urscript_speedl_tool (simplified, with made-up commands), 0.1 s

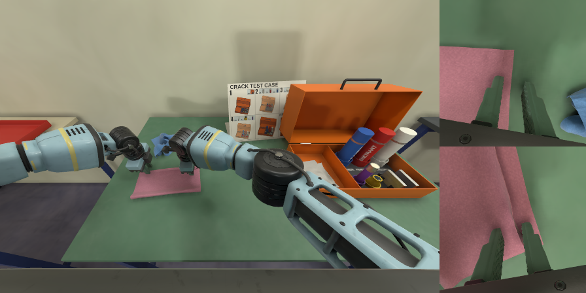R -126 532 399, -1 99 17, -1 -17 99, 23. L -322 532 407, -1 99 17, 1 -17 99, 23. Base. Head 0 44. Camera 549, 0 70 72, 100 0 0

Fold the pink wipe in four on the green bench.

right: speedl(in_tool([0.000, -0.001, -0.025, -0.04, 0.00, 0.00]), a=5)
right: rq_move(202)
left: speedl(in_tool([-0.001, 0.002, -0.046, 0.00, -0.01, 0.04]), a=5)
left: rq_move(201)
set_base([0.000, 0.000, 0.00])
set_head([0.00, 0.00])
